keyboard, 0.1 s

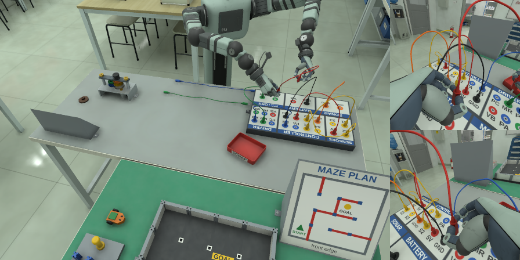R 334 754 922, 79 61 6, -1 12 -99, 2, tips 15 28 90, 15 48 91, 5 38 53, -8 36 47. L 440 755 1005, -64 61 -47, -66 -12 75, 2, tips 15 -28 90, 15 -48 91, 5 -38 52, -8 -36 47. Base. Camera 925, -4 73 69, 100 5 0

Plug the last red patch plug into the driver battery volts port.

R> f21 k2 l1 x2 L> f21 k2 q1 x2
